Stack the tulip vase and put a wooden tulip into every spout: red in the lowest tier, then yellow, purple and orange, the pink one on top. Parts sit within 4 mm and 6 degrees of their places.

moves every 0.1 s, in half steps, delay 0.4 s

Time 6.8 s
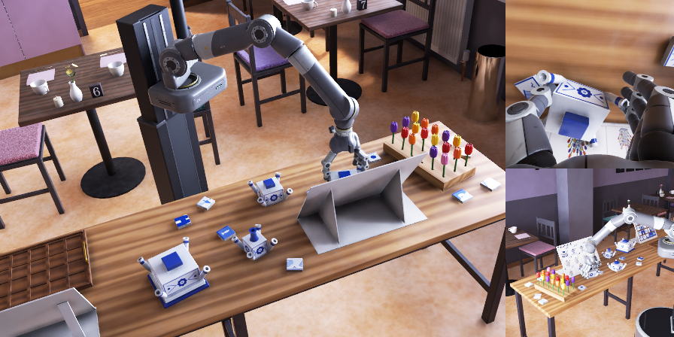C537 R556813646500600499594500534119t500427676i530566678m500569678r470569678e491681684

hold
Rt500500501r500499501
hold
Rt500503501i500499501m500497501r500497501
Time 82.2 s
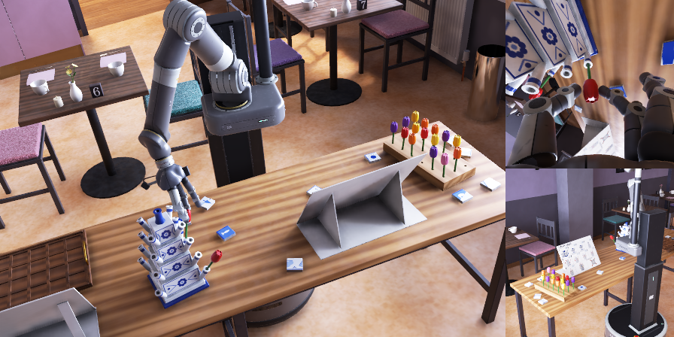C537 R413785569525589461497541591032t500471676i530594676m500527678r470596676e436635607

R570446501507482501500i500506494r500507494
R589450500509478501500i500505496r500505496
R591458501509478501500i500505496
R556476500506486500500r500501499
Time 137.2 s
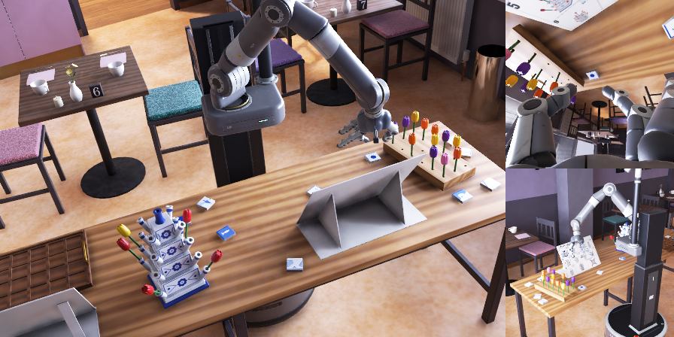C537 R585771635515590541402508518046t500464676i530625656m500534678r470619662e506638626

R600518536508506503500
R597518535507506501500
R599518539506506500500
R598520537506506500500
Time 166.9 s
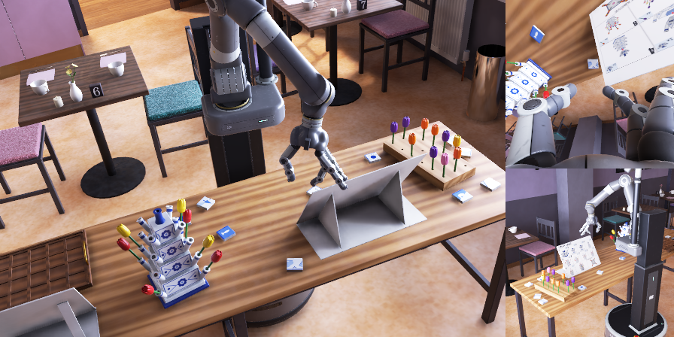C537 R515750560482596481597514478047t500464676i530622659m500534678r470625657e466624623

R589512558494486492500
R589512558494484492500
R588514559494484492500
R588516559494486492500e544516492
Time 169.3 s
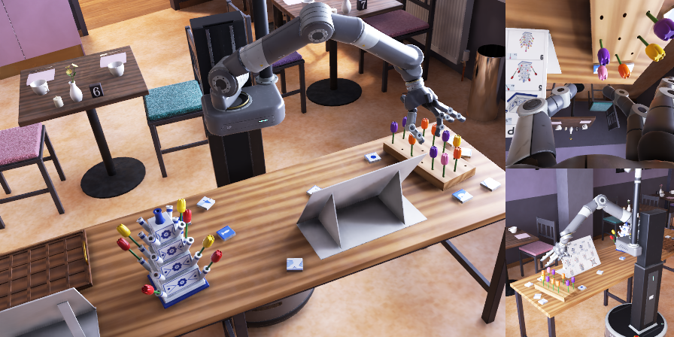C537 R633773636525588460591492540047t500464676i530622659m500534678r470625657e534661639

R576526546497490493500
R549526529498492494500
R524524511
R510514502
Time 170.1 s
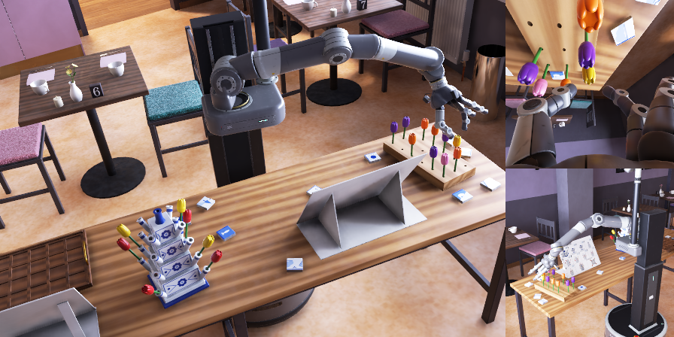C537 R664784656535585459584491553047t500464676i530622659m500534678r470625657e550691659

hold
R499500498
hold
hold
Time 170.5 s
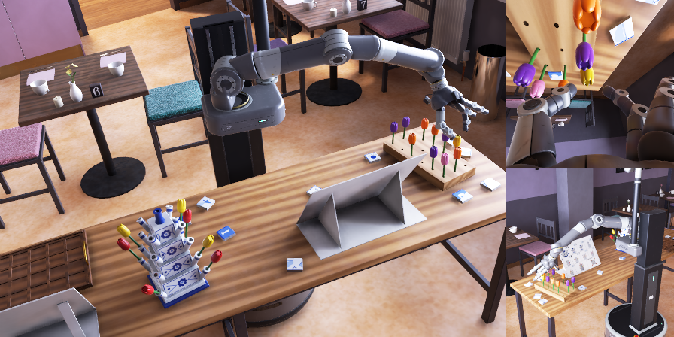C537 R664784656536584460584490554047t500464676i530622659m500534678r470625657e550692660

hold
R500510496t500505500i500503497m500494500
R502524490499500498500e502518490
R503536492t500505500m500494500
R501538497t500505500m500494500
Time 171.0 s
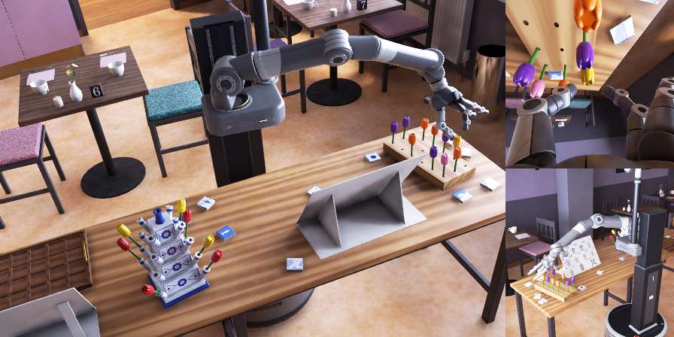C537 R664785656536584460584490554047t500464676i530622659m500534678r470625657e550692659

R499530503t500505500m500494500
R500518500t500505500m500494500
R499510498t500505500m500494500
Rt500505500m500494500
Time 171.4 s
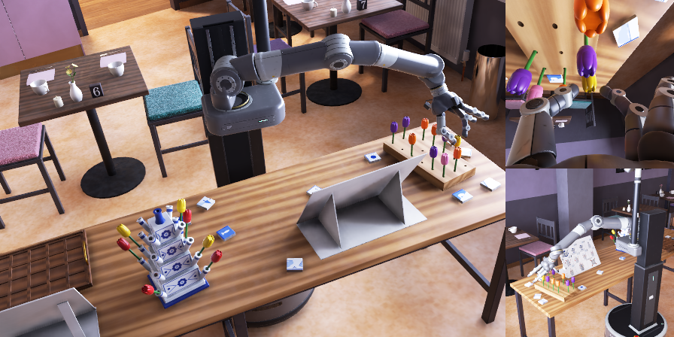C537 R665789654536584459584490553037t500468676i530621660m500529678r470625657e551695658

Rt500502500m500498500
R500498500t500503499i500503497m500494498r500498501
R500496500t500506497i500499501m500488495r500495505
R500490500t500509496i500495504m500484493r500493506
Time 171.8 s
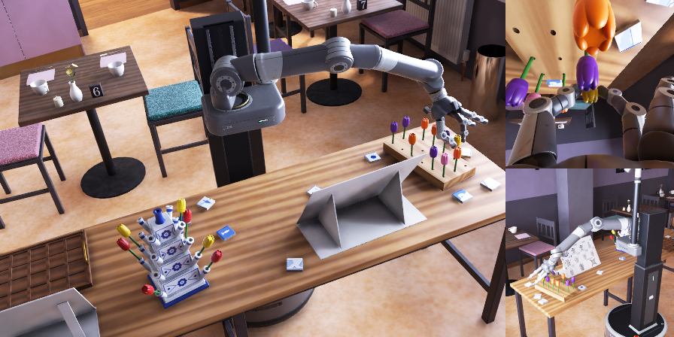C537 R665794654536584459584490554025t500474676i530621660m500522679r470625657e551699659

R498470501t500509497i500492506m500485494r500492506
R497446499t500510497i500492506r500492506
R497420497i500492506r500492506
R490406491i500492505r500492505
R472406475i500494504r500492505
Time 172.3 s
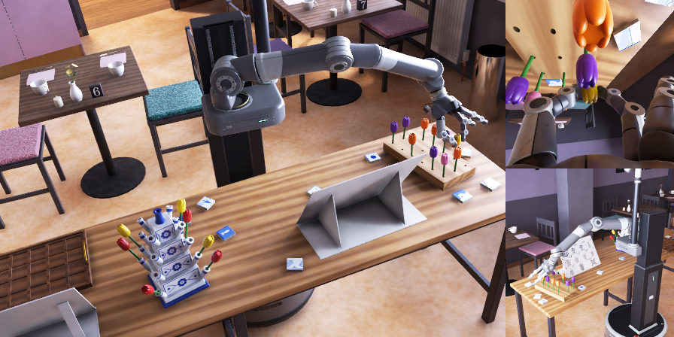C537 R665793655536584459584490554021t500475675i530618663m500519678r470620661e551698659

R452416457503500501500i500498501r500492505e462408445
R436430445i500496502r500492505
R426442438i500497502r500492505
R422450437i500496502r500494503
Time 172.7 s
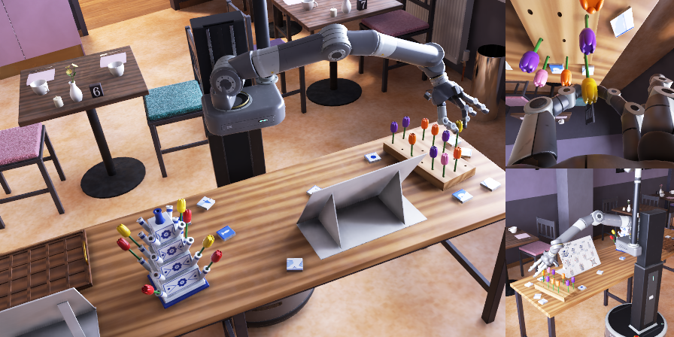C537 R663775653537584459584489554021t500475675i530607671m500519678r470609669e549686657

R419456436
R416460433503502503500
R420466438i500497501r500497501e433440454
R450480463
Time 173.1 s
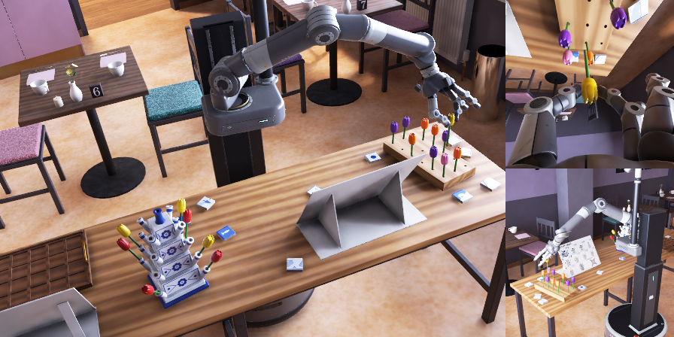C537 R649760641537584460583489554021t500475675i530604673m500519678r470600674e538665645

R482496488i500496502
Ri500496502
R503502501501500502500
hold
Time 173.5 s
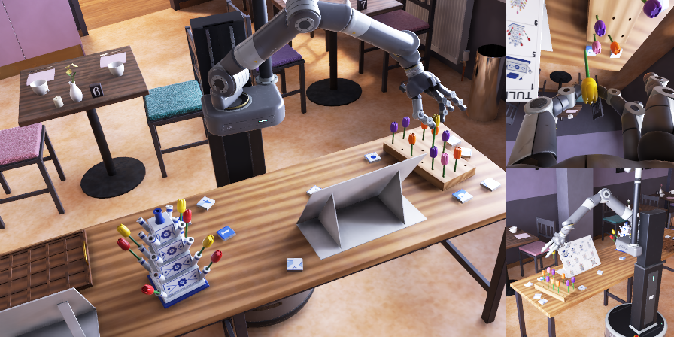C537 R632752628537584461584488554021t500475675i530600674m500519678r470596676e523649635

hold
R462488472503502501500
R425474445503504501500
R409464432504506500500
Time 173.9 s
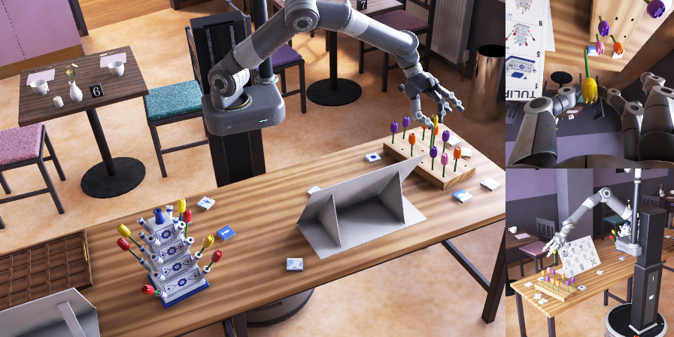C537 R631752628536585462584489554021t500475675i530596676m500519678r470595676e521647634

R408470437507510501500
R413476437510510502500
R410476436510510504500
R408474435509512505500
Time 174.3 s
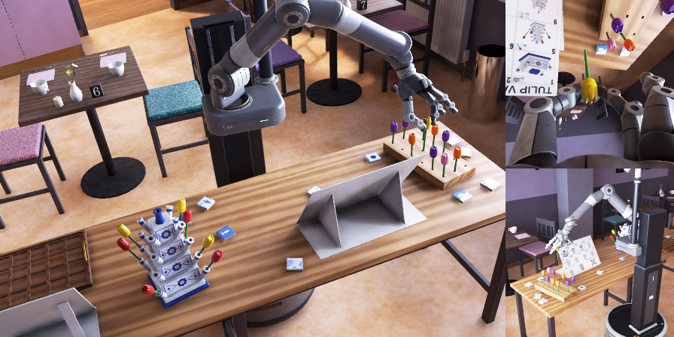C537 R623750622535585462584489552021t500475675i530596676m500519678r470595676e514642631

R408476437508514503500e425468492
R409480438510514502500
R406480435510512504500
R408480437509512505500
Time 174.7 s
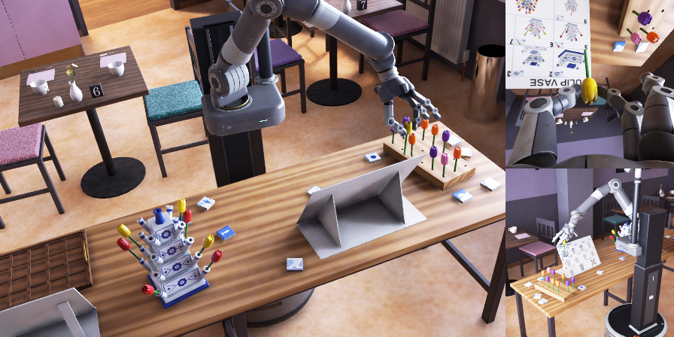C537 R601743606531588465588486545021t500475675i530596676m500519678r470595676e497632628

R409482438508514503500
R407484439508514503500
R404484436510514504500
R406486437510514504500
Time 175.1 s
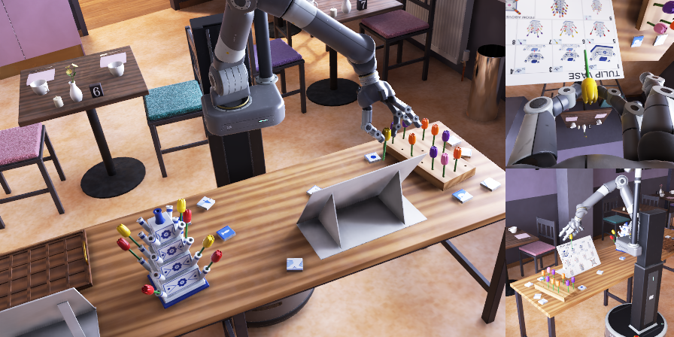C537 R580739593527591468592485535021t500475675i530596676m500519678r470595676e481625628

R407488439508514503500
R405488440508514503500
R405488440508514503500
R405490438508514503500
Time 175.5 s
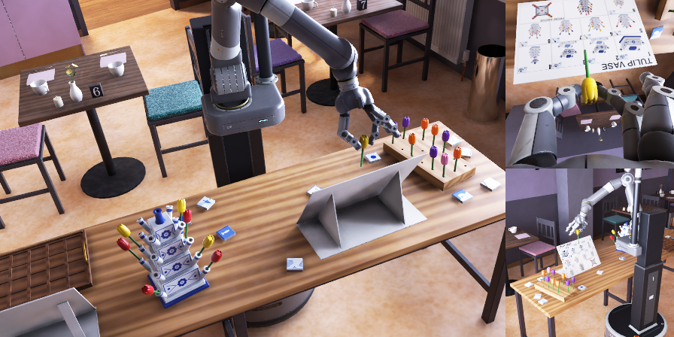C537 R560735579522593472596485525021t500475675i530596676m500519678r470595676e468621632

R405492440506514504500
R405492440506514504500e471502497
R405492440506514504500e470504491
R404494441506516504500
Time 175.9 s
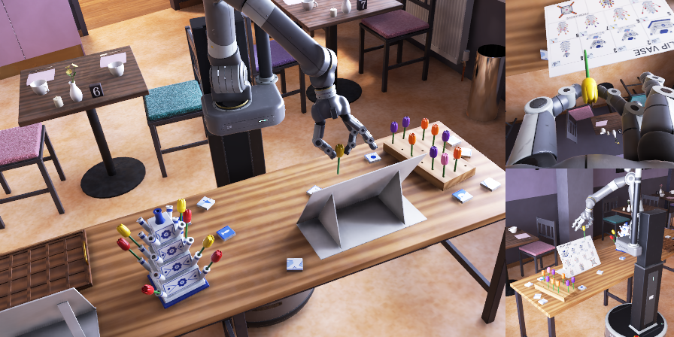C537 R539733566518595475598485514021t500475675i530596676m500519678r470595676e460619636

R404496443506516504500
R404498443505514502500
R404498441505514502500
R404498443505514502500
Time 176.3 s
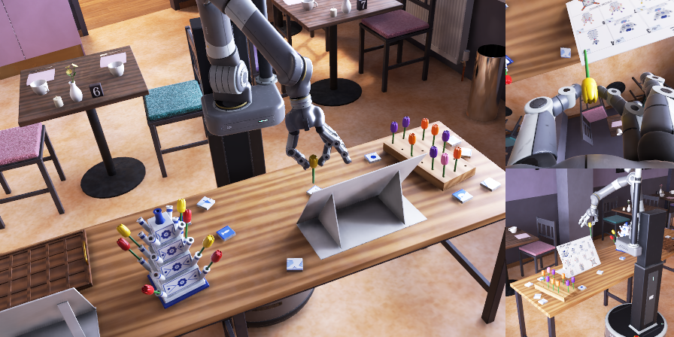C537 R518731553513597478599487503021t500475675i530596676m500519678r470595676e454619636

R405500444505514502500
R405502444503514503500
R402502443503514503500
R402504443503514503500e461522464
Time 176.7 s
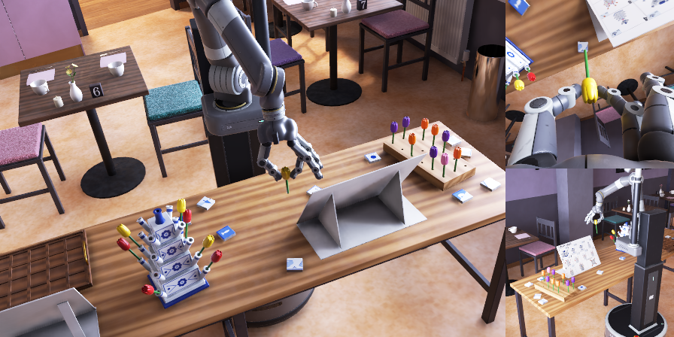C537 R497731541510598481599488491021t500475675i530596676m500519678r470595676e448620632

R403506445503514503500
R403508445503514503500
R405508444503514501500
R405510444503512501500
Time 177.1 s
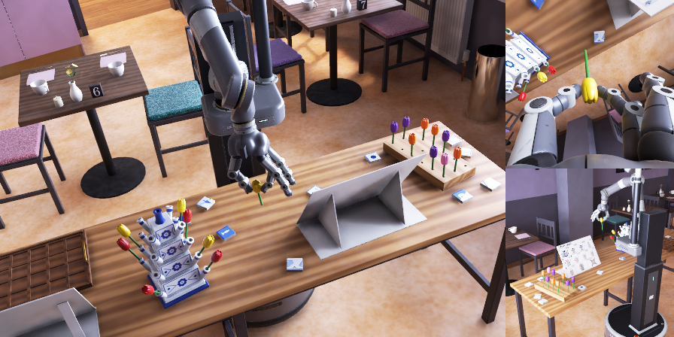C537 R475731528507598484598490481021t500475675i530596676m500519678r470595676e441624626

R401512446503512503500
R402514448503512503500
R404516447503512501500
R404520447503512501500
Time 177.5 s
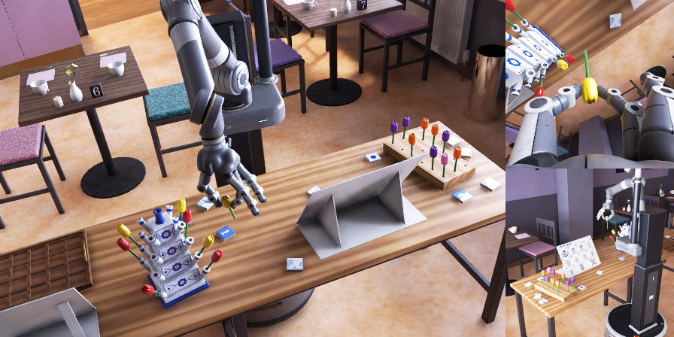C537 R454733516504599486595492470021t500475675i530596676m500519678r470595676e433630617

R402522448503512501500
R405524449503512501500
R404528452503512503500
R404534453503510503500
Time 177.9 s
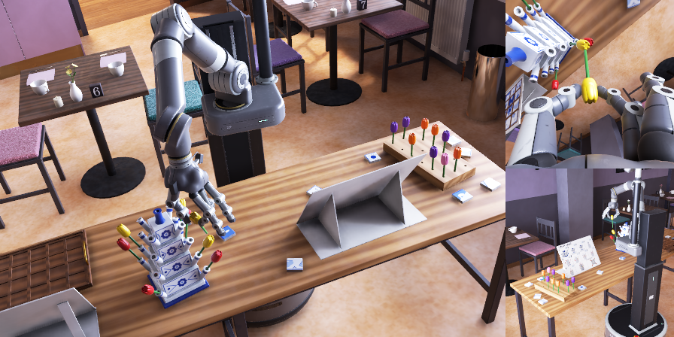C537 R432736504503599489592493462021t500475675i530596676m500519678r470595676e426639608

R405540455503510501500
R413548463
R424552473501504502500
R452548490e479548485
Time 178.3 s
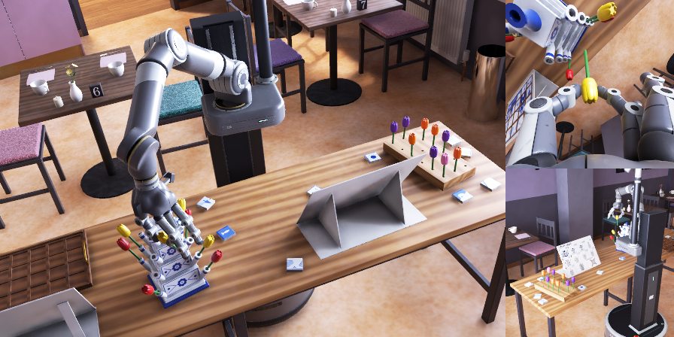C537 R414741495502600492589495454021t500475675i530596676m500519678r470595676e420652597

R482538503
R497520508
hold
hold
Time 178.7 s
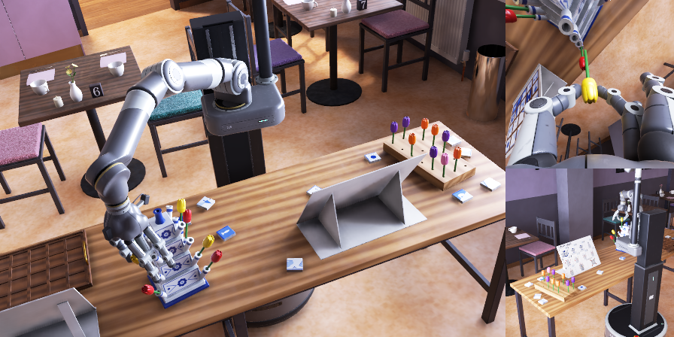C537 R393752487501600495586496449021t500475675i530596676m500519678r470595676e416670586

hold
hold
hold
hold
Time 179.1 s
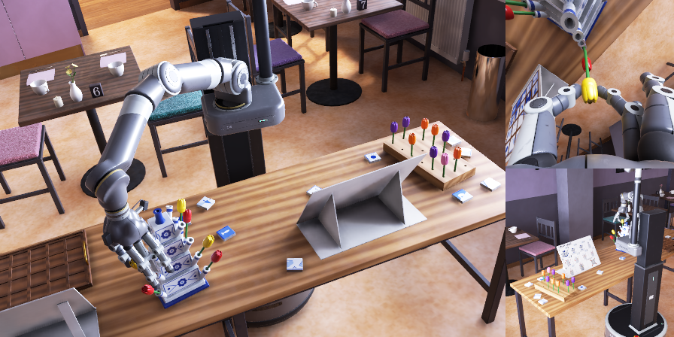C537 R392756487501600494586497450021t500475675i530596676m500519678r470595676e413672587

R501500502
hold
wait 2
R503510507504496505500
R506520515509494507500
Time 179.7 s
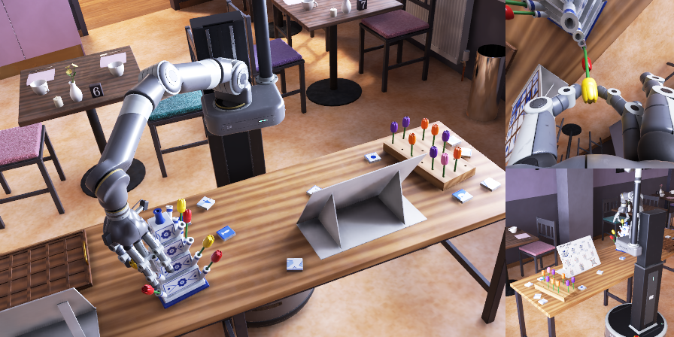C537 R392756488500600494586497450021t500475675i530596676m500519678r470595676e413672587

R507526517507496506500
R505530517
R504532520
R507536521
R506534519
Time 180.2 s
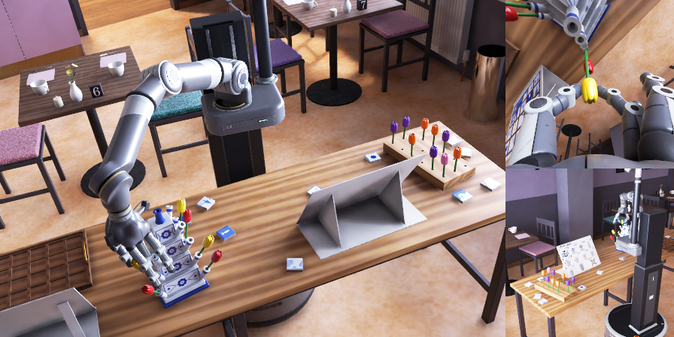C537 R393758489498600497587501451021t500475675i530596676m500519678r470595676e414672586

R505530517t500503500i500499500m500497500r500499500
R503516512t500503500m500497500
R502504506i500499500
Rt500500501m500501502
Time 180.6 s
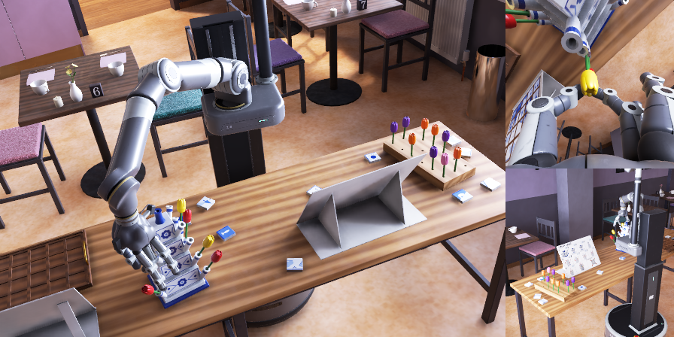C537 R394766493497600498588502452004t500482673i530596676m500509674r470595676e413670588

R500500500i500503499m500502502r500503499
R500498500i500505498m500501501r500505498
R500488494t500501500i500506497r500506497
R496474486i500505497m500499500r500505498
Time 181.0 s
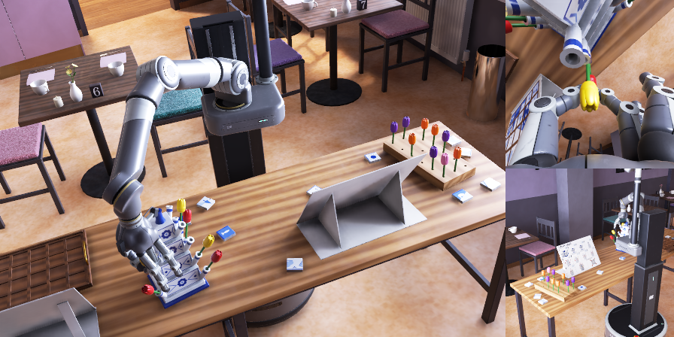C537 R394770496497600498588502452000t500484673i530594676m500506674r470594676e412669589

R494460476r500504498
R495450472
R494456476t500501500m500499500
R495470483t500502500m500498500
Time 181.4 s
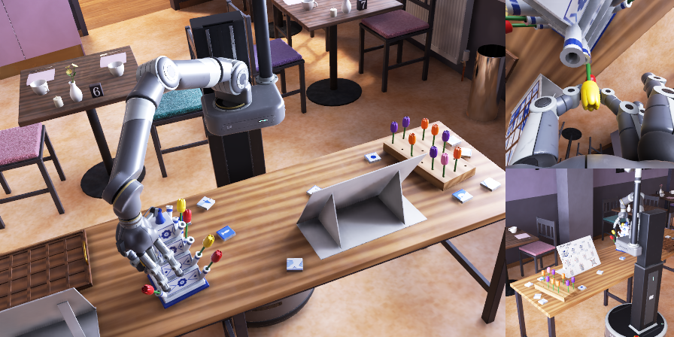C537 R394769495497600498588502452001t500484674i530598675m500508676r470598675e412669589

R496486491t500499502i500523484m500502503r500523484
R498496496t500501502m500500502
R500498500t500502501
Rt500504500m500498500
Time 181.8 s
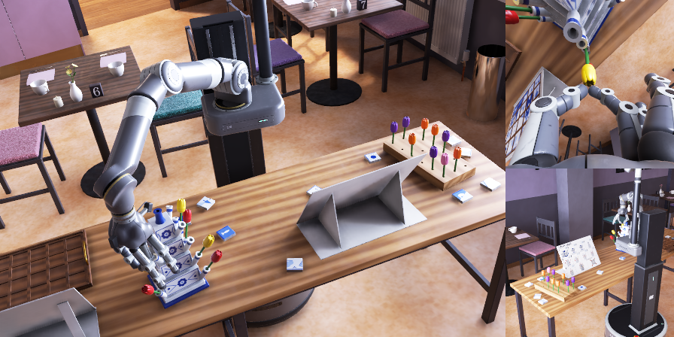C537 R393759490497600498588502452000t500485674i530602673m500507676r470602673e415671586

Rt500505500
Rt500505500
Rt500501500m500497499
R503500503t500502499i500498502m500494498r500498502
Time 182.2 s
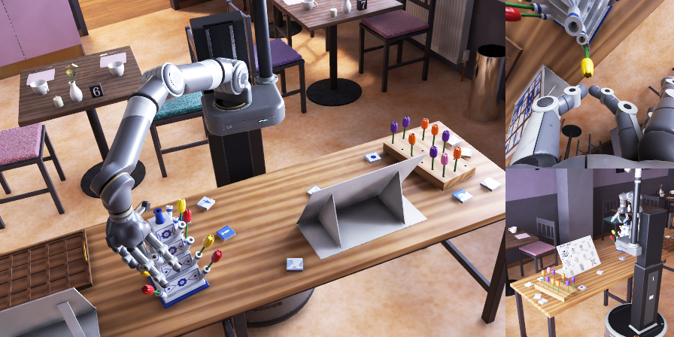C537 R393758489497600498588502452000t500485676i530623659m500508678r470623658e415672585

R522496512t500496499i500499501m500502499r500499501
R547492524t500485500m500516500
R573488539498496501500t500479500i500501499m500525500r500501499
R590486549497494499500t500480500m500523500
R595488556499492498500
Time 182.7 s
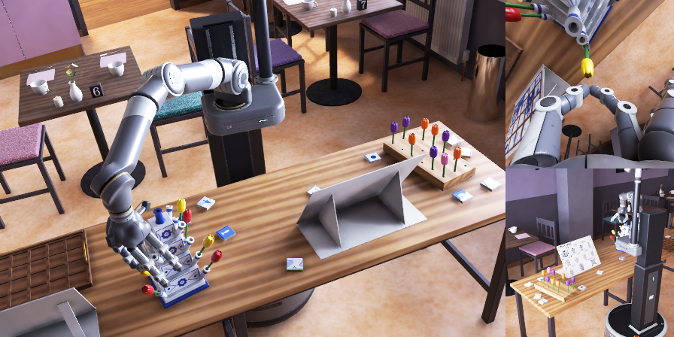C537 R393758489497600498588502452000t500487676i530624657m500508678r470625657e415672585

R598490557499492498500
R596492559499492498500
R596492559498492496500e520448542
R595494560498492496500e521454539
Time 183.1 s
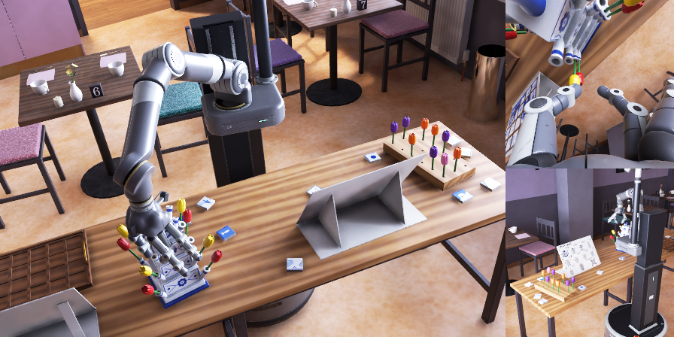C537 R407756497497600497589501454034t500471676i530624657m500528678r470624657e418658593

R594494558499492498500e526458537
R596496559499490498500
R595496560499490498500
R595498560498490496500
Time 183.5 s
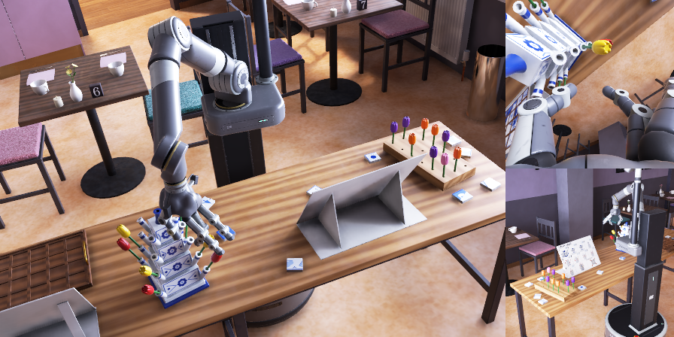C537 R429754509498600495591500460046t500464676i530624657m500534678r470625657e424644602

R588498554498492496500
R553500534
R518500512
hold
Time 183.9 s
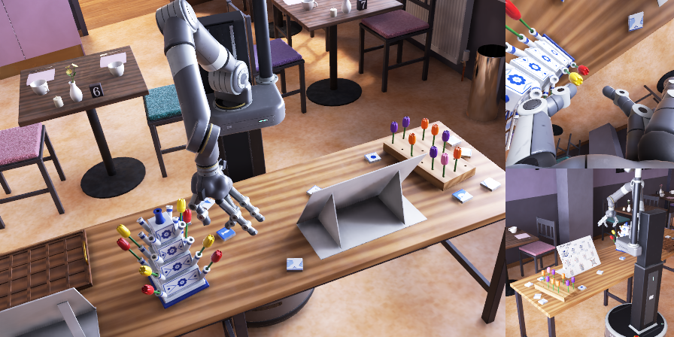C537 R447753521499600493594499465046t500464676i530624657m500534678r470625657e431635610

hold
R539500525500494500500
R580500551497490499500
R598500563497490499500
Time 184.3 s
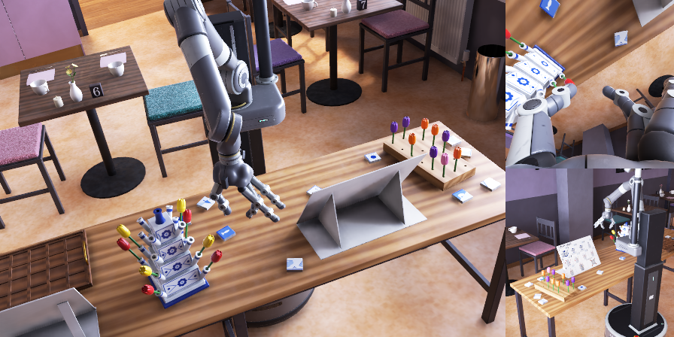C537 R462753530500600492595497469046t500464676i530624657m500534678r470625657e435631615

R596502564497490499500
R593504561497490499500
R593504561497490497500
R595504560498490496500
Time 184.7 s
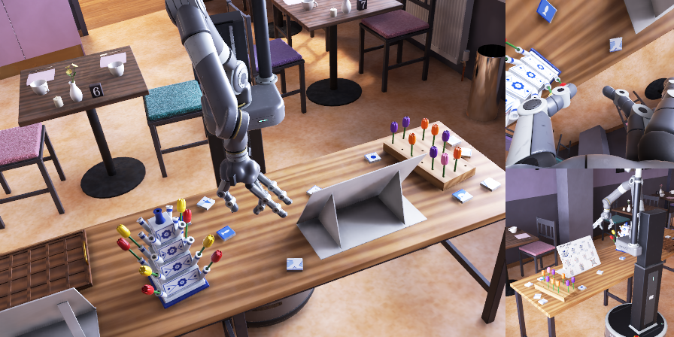C537 R470753535501600491596496473046t500464676i530624657m500534678r470625657e438629617

R593506561499490498500e527494508
R593506561497490499500e528496505
R593506561497490497500e532496504
R595508560498490496500e538498502
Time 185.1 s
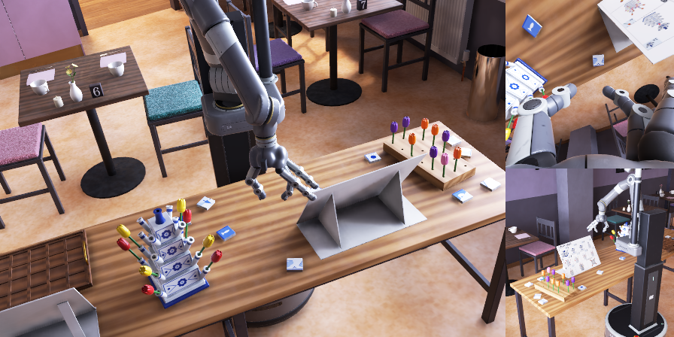C537 R491754549503599489598495480046t500464676i530624657m500534678r470625657e447624622

R593510561499488498500e538502497
R593510561497488497500
R593510561497490497500
R593512561498490496500
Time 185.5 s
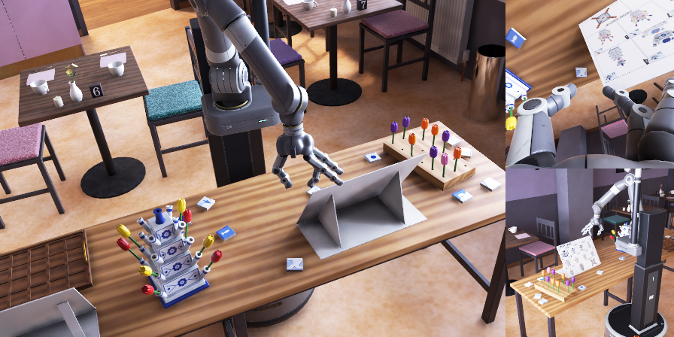C537 R512755562505599487599494488046t500464676i530624657m500534678r470625657e454623624

R594512558498490496500
R592512559497490497500
R593512561497490499500
R593514561497490499500
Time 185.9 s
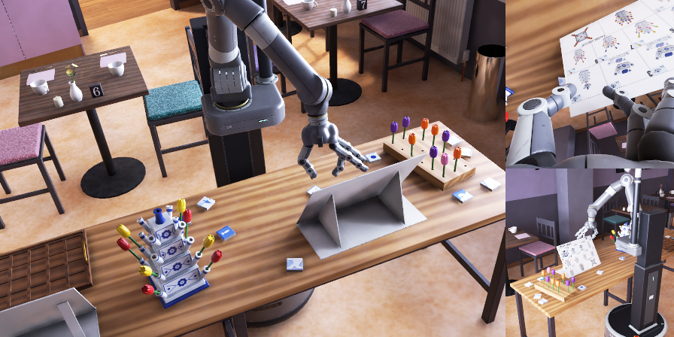C537 R533757576507599486600492496046t500464676i530624657m500534678r470625657e464624623

R595516560497490497500
R592516559497490497500e561526490
R592516559498490496500
R592518559498490496500
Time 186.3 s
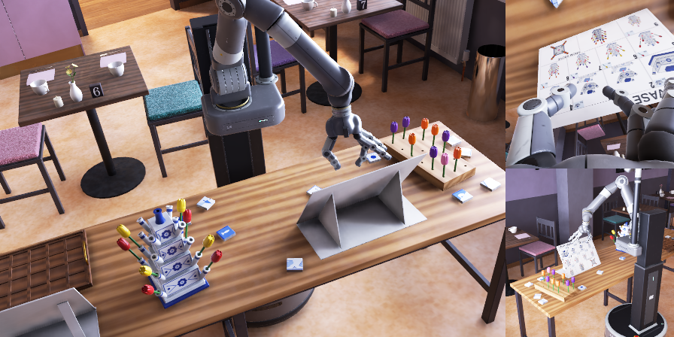C537 R553760589509598485600492503046t500464676i530624657m500534678r470625657e476627621

R592518559497490497500
R592518559497492497500
R592520559497492497500
R593522556497490497500
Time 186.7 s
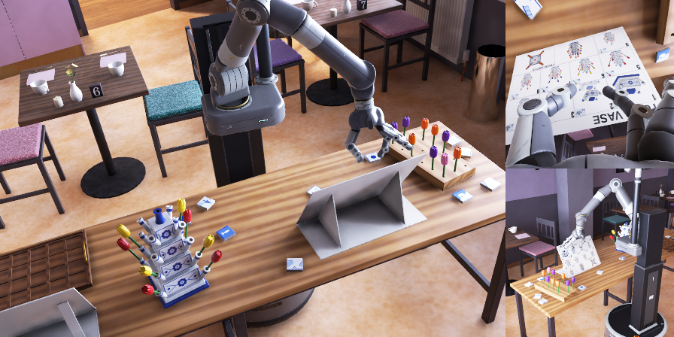C537 R572763600511598483599491510046t500464676i530624657m500534678r470625657e490633618

R594522558497490497500
R591524557497492497500
R591526557498492496500
R593526556498492496500e567562526
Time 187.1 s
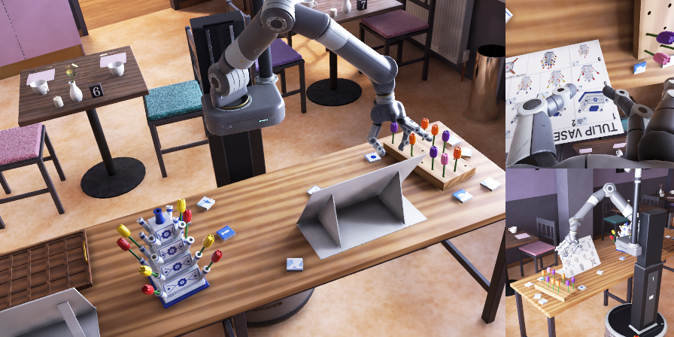C537 R592768613513598483598490516046t500464676i530624657m500534678r470625657e507642621

R592528553498494496500e565566531
R588530550e564570538
R580532547e558570541
R554530531e540554529
